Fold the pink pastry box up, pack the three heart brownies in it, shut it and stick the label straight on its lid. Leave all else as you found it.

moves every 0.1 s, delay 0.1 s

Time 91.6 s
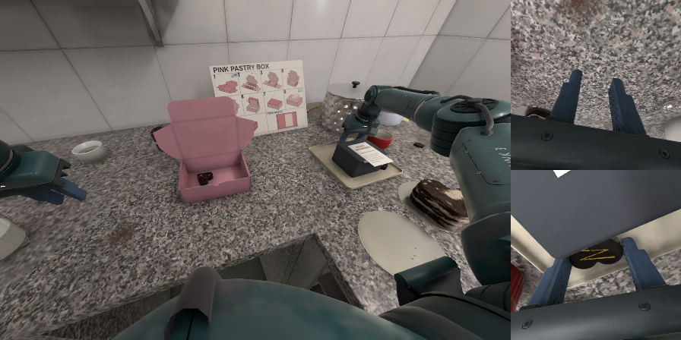C543 R597603403498598520401500490056e592538318 L404573305490594533404500472031e368534226 E485542

hold
R500500500500500500497
R500500500500500500496
hold
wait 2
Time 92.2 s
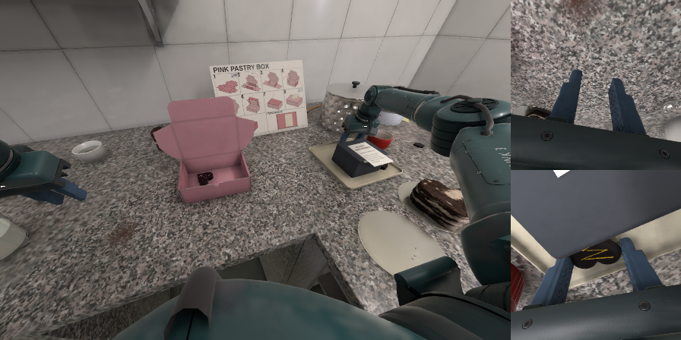C543 R597603403498598520401500490053e592538318 L404573305490594533404500472031e368534226 E485542

R500494500
R500485500
R500468500
R499454500
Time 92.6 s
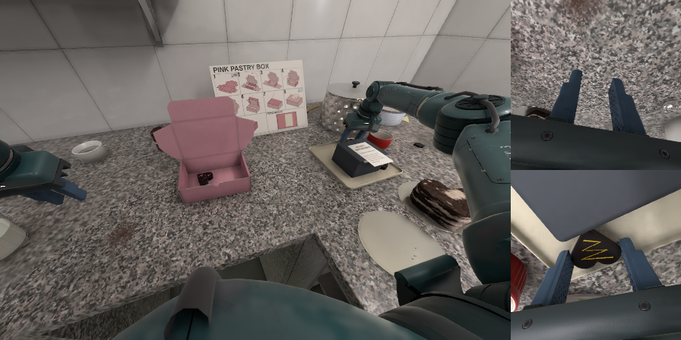C543 R597595403497598521401500490052e593535317 L404573305490594533404500472031e368534226 E485542

R493450497
R484456492e507474491
R472472485500499499500e514476486
R459487479500498500500e517483484
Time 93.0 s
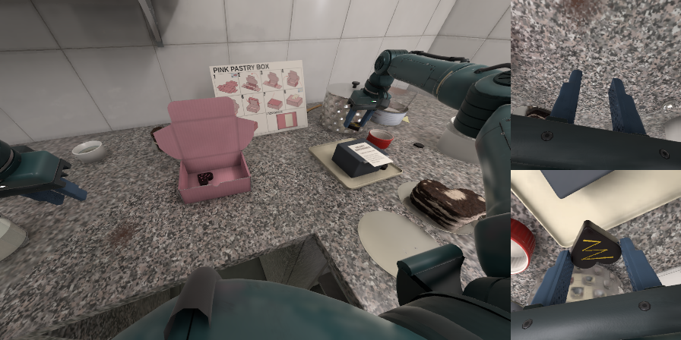C543 R590577400498598521401500489052e596525313 L404573305490594533404500472031e368534226 E485542

R454496476500498500500
R452499476500498500500
R452501476499498500500
R452501476499497501500e500492497
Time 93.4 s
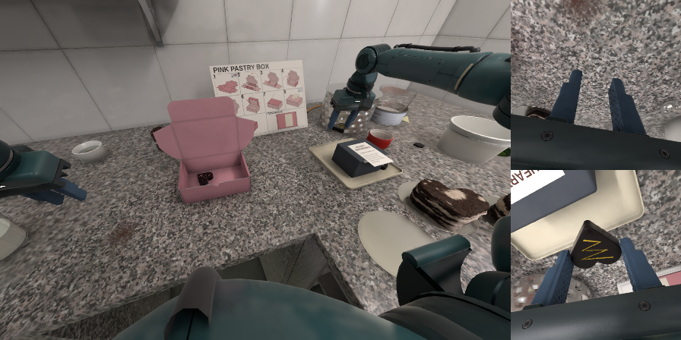C543 R572576390498598521401501486052e601521309 L404573305490594533404500472031e368534226 E485542

R451500476500497501500e497490499
R451500475500498500500e493491502
R452500476499498500500e490493504
R452501476499497501500e487492506
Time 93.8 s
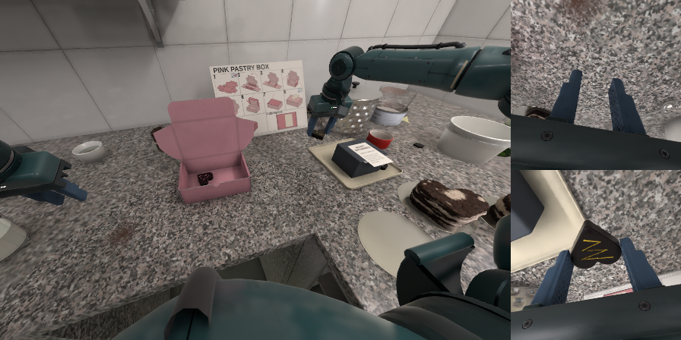C543 R550576379497598521402501483052e599518309 L404573305490594533404500472031e368534226 E485542

R452500476
R452500476500498500500
R451500478500497500500
R450500481500497500500e471490511
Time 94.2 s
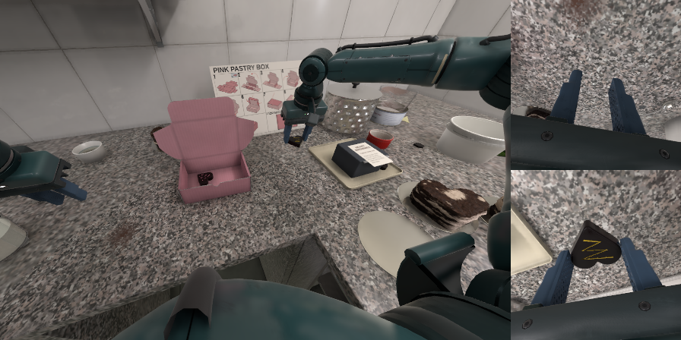C543 R529576368496598521402501479052e592514312 L404573305490594533404500472031e368534226 E485542

R449500486500498501500e465490512
R447500490500498501500e461493513
R446500494500497500500e457497513
R446500495500497500500e455499511
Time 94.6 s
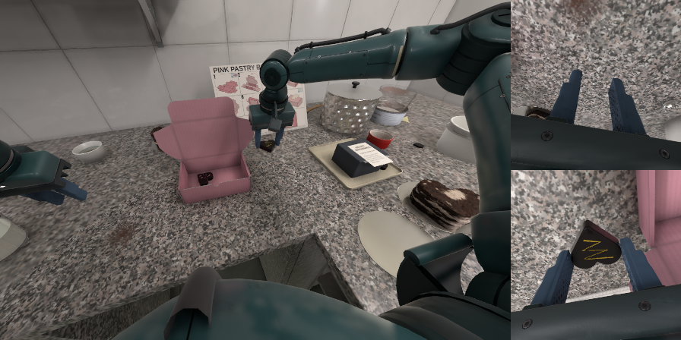C543 R503576362495598521403501475052e572510319 L404573305490594533404499472031e368534226 E485542

R446500495e454500508
R448502496500499501500e454502505
R455512497e459508505
R465521498e467512504
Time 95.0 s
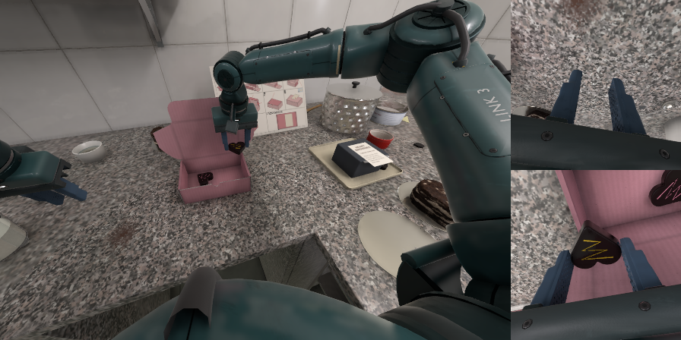C543 R481578360495598520404500473052e552512321 L404573305490594533404500472031e368534226 E485542

R481516499
R495505499
R500499500
hold
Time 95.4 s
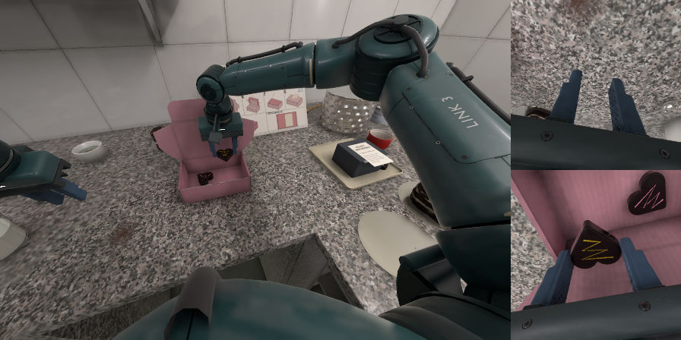C543 R476582359494598520404500473052e547514322 L404573305490594533404500472031e368534226 E485542

R500502500
R500515500
R500530500
R499540500
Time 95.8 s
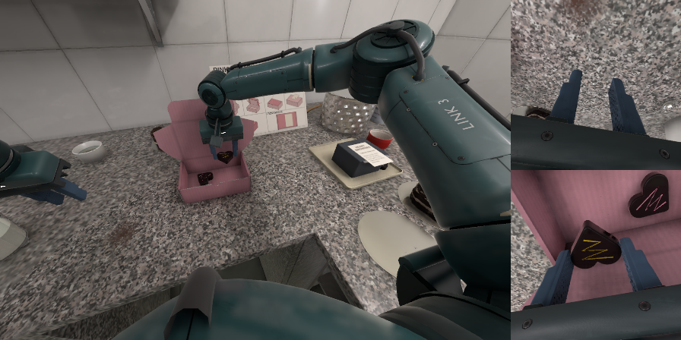C543 R476589359494598520404500473052e547517323 L404573305490594533404500472031e368534226 E485542

R499540500e494517505
R500530500
R500517500500500500513
R501508499
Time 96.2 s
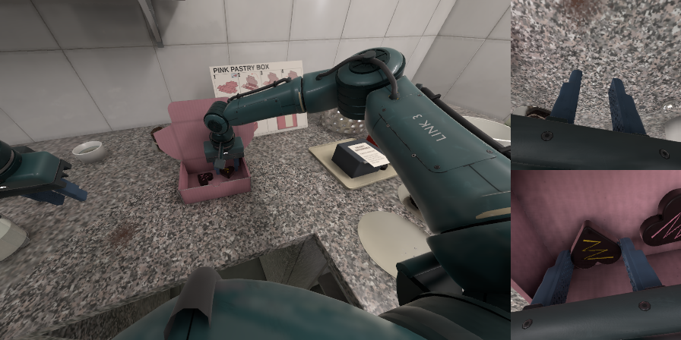C543 R475602359494598520404500473052e545523324 L404573305490594533404500472031e368534226 E485542

hold
R500500500
hold
hold
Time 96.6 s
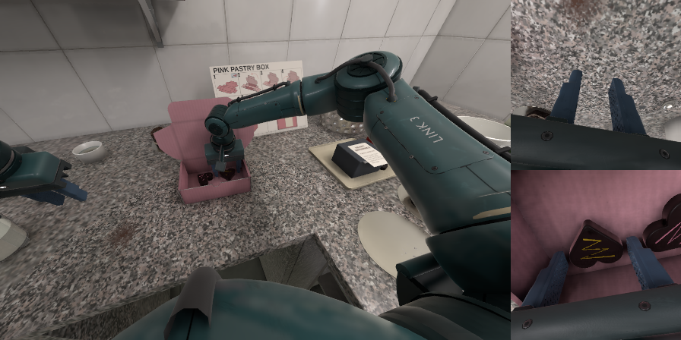C543 R475603359494598520404500473065e545524325 L404573305490594533404500472031e368534226 E485542

hold
R500490500
R500478500
R500464500
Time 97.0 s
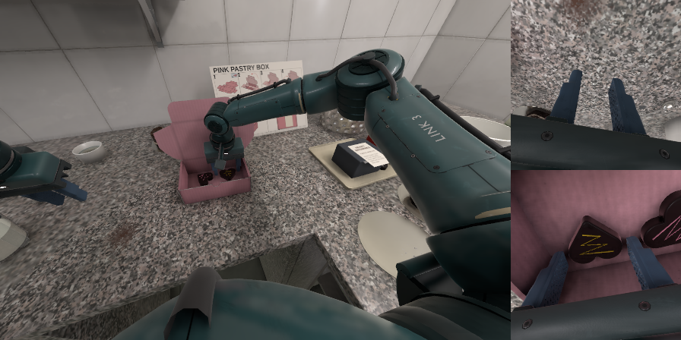C543 R475600359494598520404500473065e545523324 L404573305490594533404500472031e368534226 E485542

R501454500e505477493
R506452499e509475492
R514457497500501500500e516478493
R530475494500505500500e529483494
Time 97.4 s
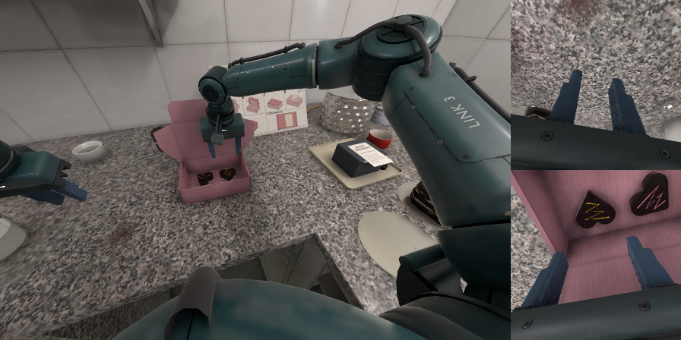C543 R478579358494598520404500474065e551512321 L404573305490594533404500472031e368534226 E485542

R546490492500511500500e541487493
R553499491499515500500e545491492
R553500491499517500500e544493490
R553501493499518500500e543496488
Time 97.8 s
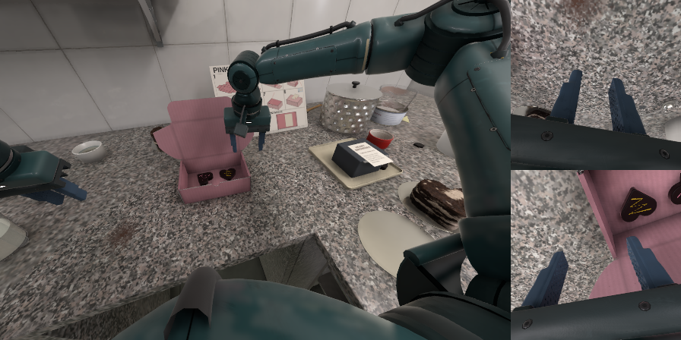C543 R497576355497598520400499490065e565508319 L404573305490594533404500472031e368534226 E485542

R554501496499518500503e542500487
R553500501498517500500e539502486
R554500505498518500500e537504485
R553500507499518500500e537512486
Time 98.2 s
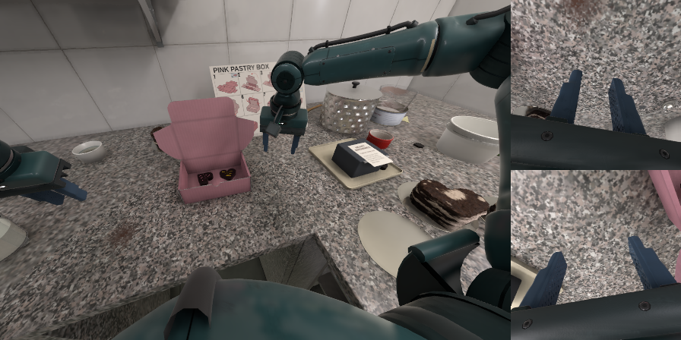C543 R521576355502598519402499517068e583507313 L404573305490594533404500472031e368534226 E485542

R552500508499517500500e535517487
R552501509499517500500e532517486
R552501509499518500500e530520486
R552500509499517500500
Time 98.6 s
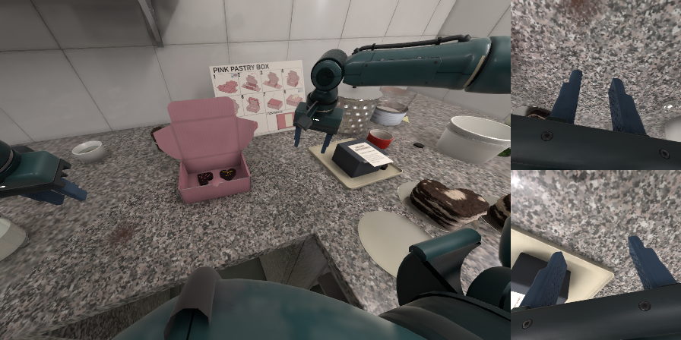C543 R547576359506599516412498547068e603516305 L404573305490594533404500472031e368534226 E485542

R552500509499517500500
R552499509500518499500
R552500509499518499500
R553500509499517500500
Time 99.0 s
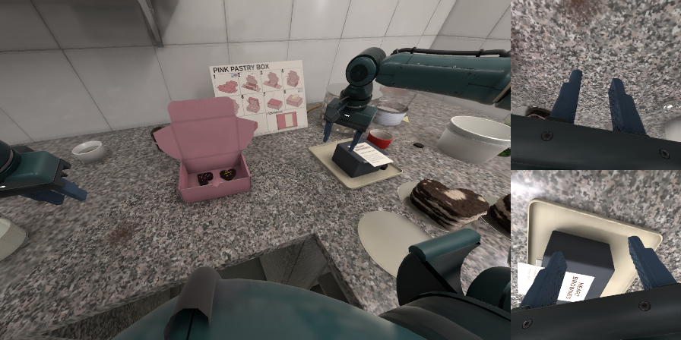C543 R567576363510599513425499566068e610521300 L404573305490594533404500472031e368534226 E485542

R553501508499517500500
R552500508500518500500
R551500509500518500500
R551500508499517500500
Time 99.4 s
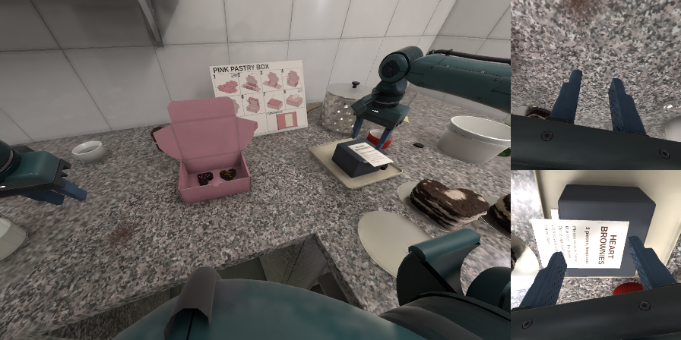C543 R593576368512599508448499585068e617526295 L404573305490594533404500472031e368534226 E485542

R552500508499516500500
R551502509500511499500
R548508509500506499500
R535523507
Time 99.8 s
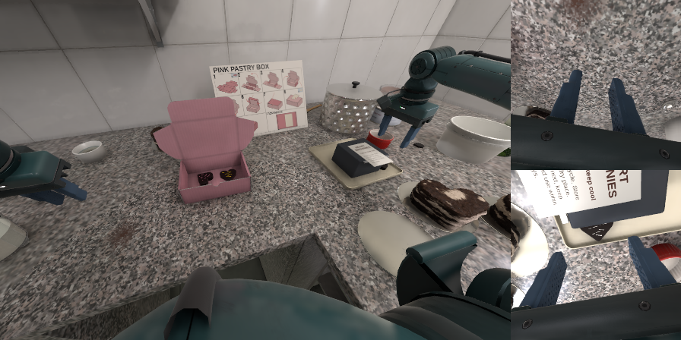C543 R615578371513599505464500593068e617529295 L404573305490594533404500472031e368534226 E485542

R521536504
R509526502
hold
R499500500
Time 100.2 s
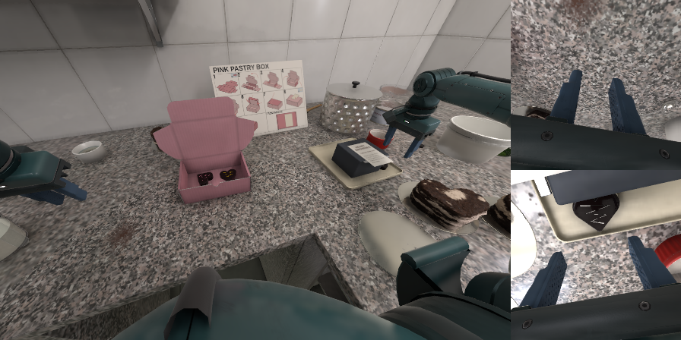C543 R621588373513599505464500593068e617532295 L404573305490594533404500472031e368534226 E485542

R499500500
R498502500500500501500
R488510499499503503500
R480519498498506504500
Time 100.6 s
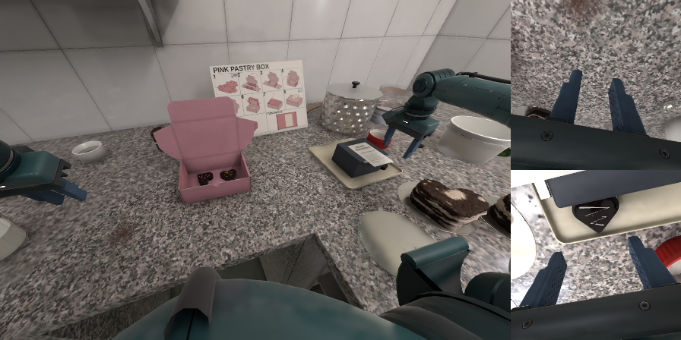C543 R620589373512599505465500594068e618532295 L404573305490594533404500472031e368534226 E485542

R482526499499505504500
R489529500499503503497
R495524499499502502496
R498516499
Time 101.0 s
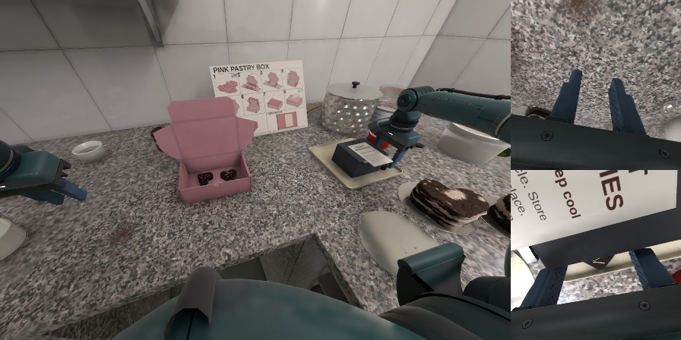C543 R613601372507600501471501596064e616535297 L404573305490594533404500472031e368534226 E485542

R500507500501500500497
hold
R500500500500500500497
hold
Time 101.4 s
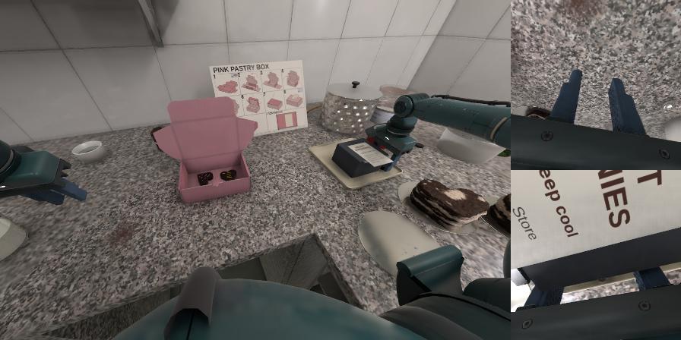C543 R613603372507600502472500596058e616536297 L404573305490594533404500472031e368534226 E485542

R500500500500500500497
hold
hold
hold
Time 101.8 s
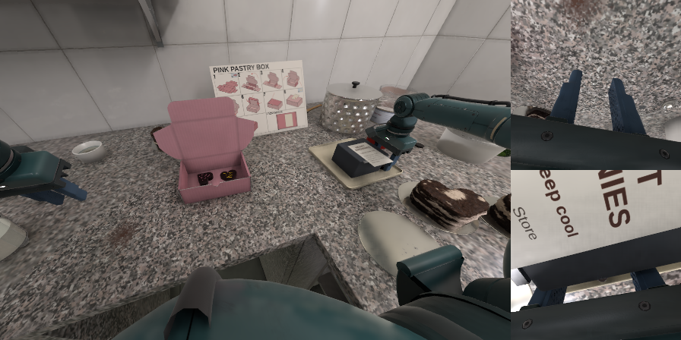C543 R613603372507600502472500596056e616536297 L404573305490594533404500472031e368534226 E485542

hold
R500500500500500500497
R500500500500500500496
hold
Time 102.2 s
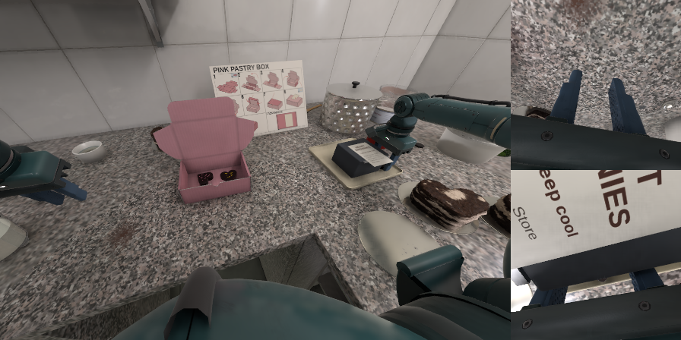C543 R613603372507600502472500596053e616536297 L404573305490594533404500472031e368534226 E485542

hold
hold
hold
hold
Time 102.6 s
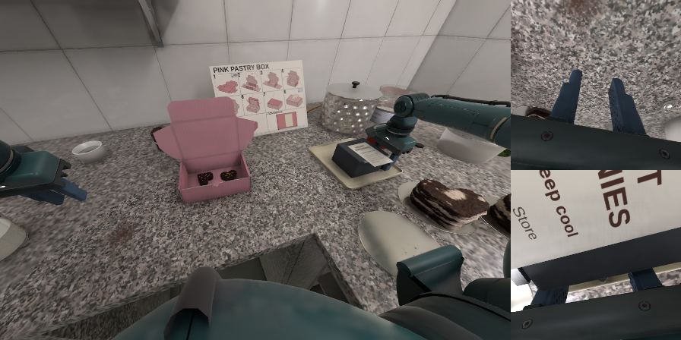C543 R613603372507600502472500596052e616536297 L404573305490594533404500472031e368534226 E485542

hold
hold
hold
hold
R500494500
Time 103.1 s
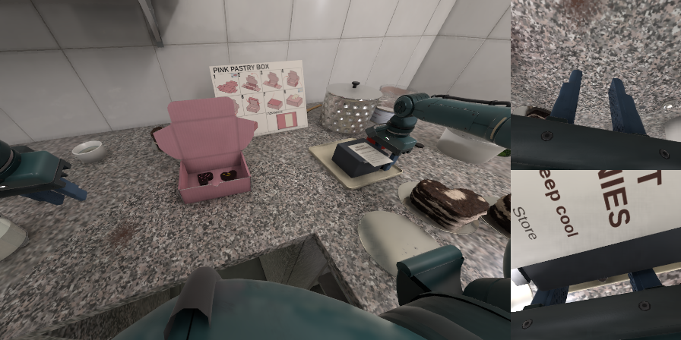C543 R613603372507600502472500596052e616536297 L404573305490594533404500472031e368534226 E485542

R500486500
R502468501
R501454501
R493454499
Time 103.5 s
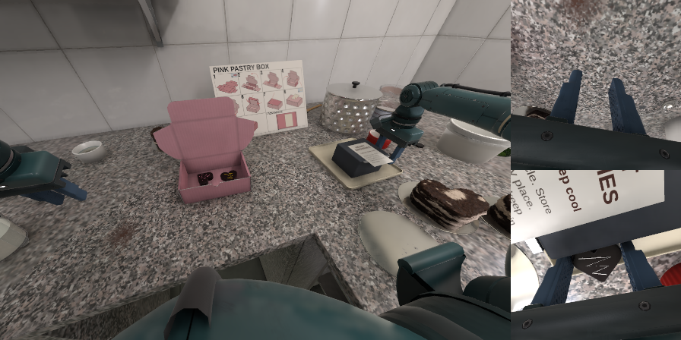C543 R614590372507600502472500596052e617533296 L404573305490594533404500472031e368534226 E485542

R482463497500498500500e499487498
R466479493500492500500e500490498
R452492491499486500500e499496500
R447498490499482500500e497497503
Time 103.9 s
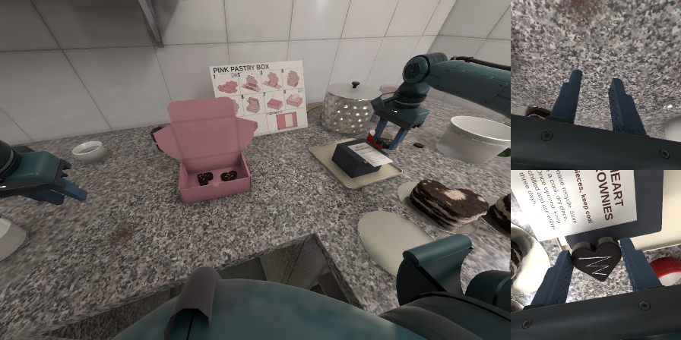C543 R603580370507600503463500593052e617529295 L404573305490594533404500472031e368534226 E485542

R446500490500481500500e495495505
R445499490500480500500
R445498489499480501500
R446499489499481501500
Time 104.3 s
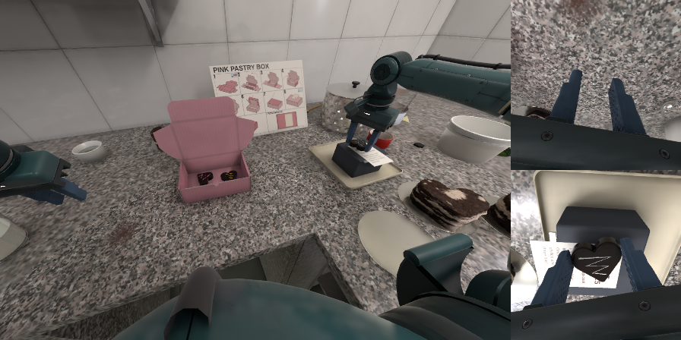C543 R576579364506600505435500576052e613527299 L404573305490594533404500472031e368534226 E485542

R446499490500481501500
R445499490500480501500e482489516
R446498490500480500500e479488517
R447498489500480500500e476490518
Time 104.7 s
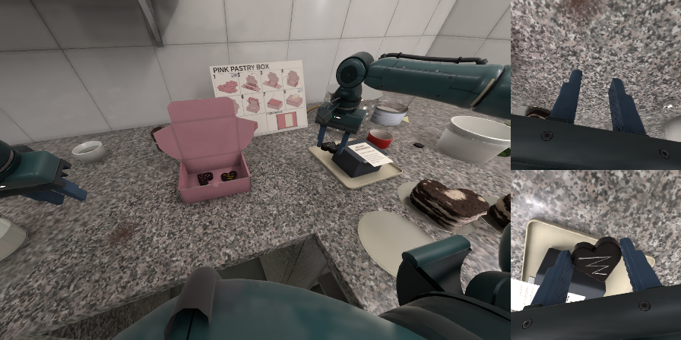C543 R552578359504600506415500553052e605523306 L404573305490594533404500472031e368534226 E485542

R446499489499480501500e473491519
R446499490499481501500e470492519
R445498490500481500500e467492519
R445498490500480500500e465494518
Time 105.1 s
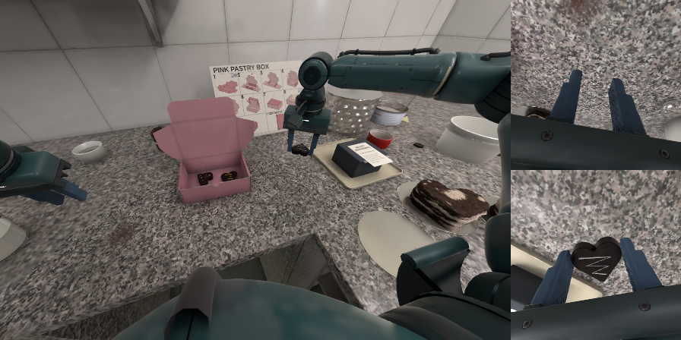C543 R531578355502600506404500529052e596520312 L404573305490594533404499472031e368534226 E485542

R445498489500480501500e463494516
R447499490500481501500e462496514
R446498490500481500500e459497513
R446499489500481500500e457498511
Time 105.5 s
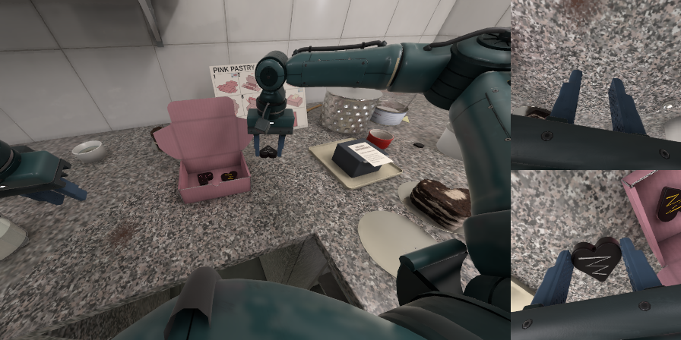C543 R506577350500600507400500499052e579517319 L404573305490594533404499472031e368534226 E485542

R446498489500481501500e457499508
R446499490500486501500e454501506
R448502490500492500500e453502503
R455512491500496500500e459506501
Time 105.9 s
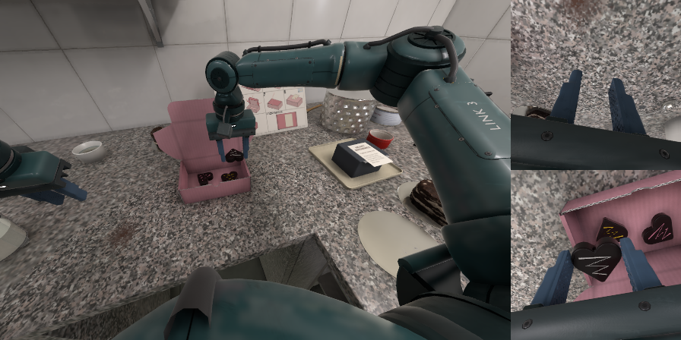C543 R480577344499600506403501474052e553517323 L404573305490594533404499472031e368534226 E485542

R464521493
R480516497
R495506499
hold
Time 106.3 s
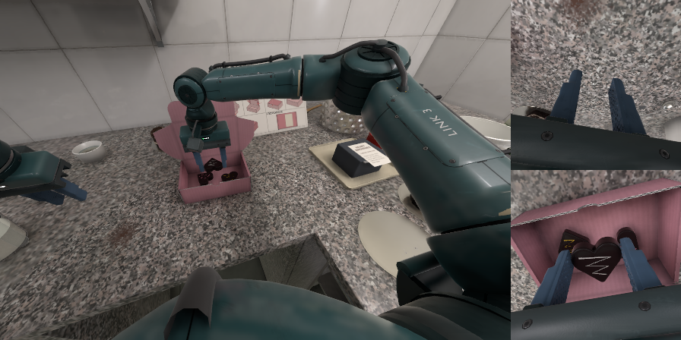C543 R470583342499600506404500473052e544520323 L404573305490594533404500472031e368534226 E485542

R501500500501500501500
hold
hold
hold
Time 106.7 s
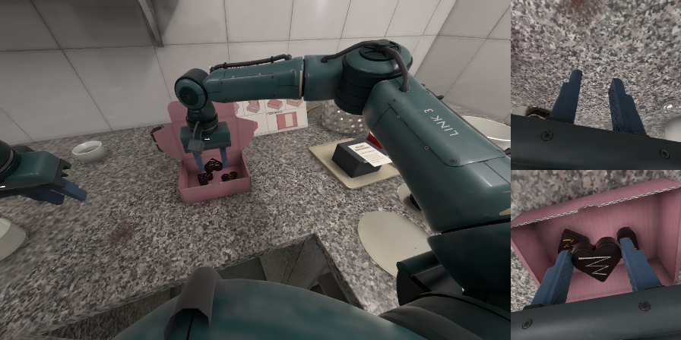C543 R470583342498600507404500473052e544520323 L404573305490594533404500472031e368534226 E485542

hold
hold
hold
hold
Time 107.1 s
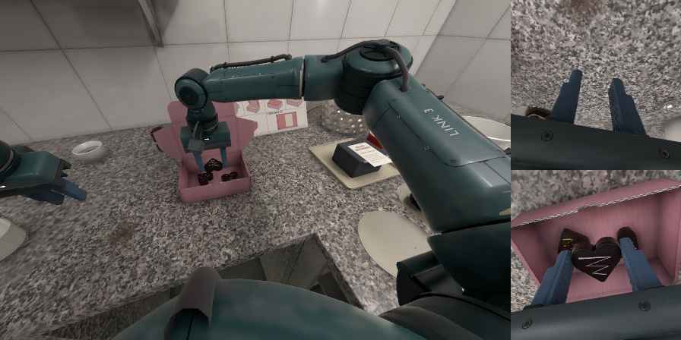C543 R470583342498600507404500473052e544520323 L404573305490594533404500472031e368534226 E485542

hold
hold
hold
hold
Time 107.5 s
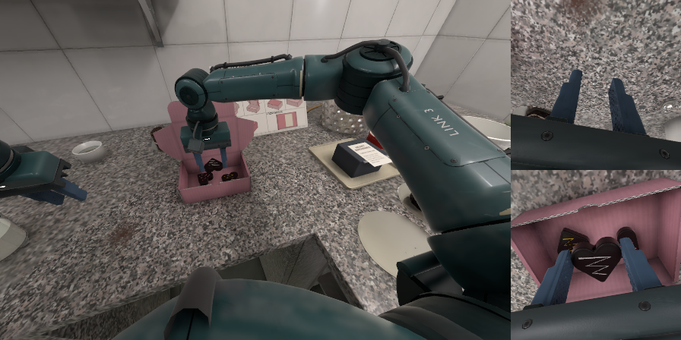C543 R470583342498600507404500473052e544520323 L404573305490594533404500472031e368534226 E485542

hold
R500515500
R500531500
R500540500
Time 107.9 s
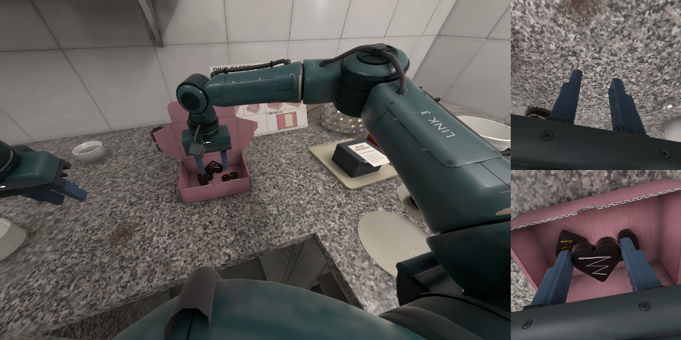C543 R470587342498600507404500473052e544522324 L404573305490594533404500472031e368534226 E485542

R500539500e496516503
R500530499
R500518500500500500513
R500509500
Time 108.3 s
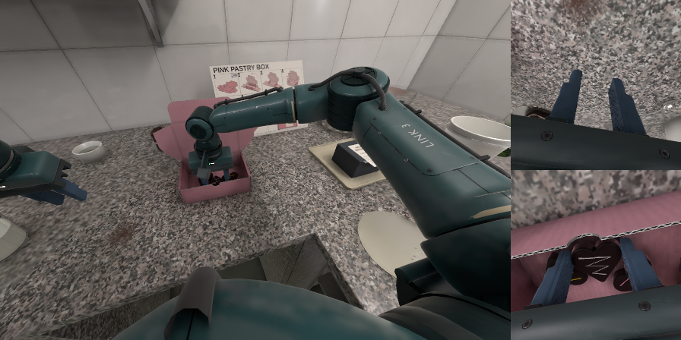C543 R470601342498600507404500473052e543529325 L404573305490594533404500472031e368534226 E485542

hold
hold
hold
hold
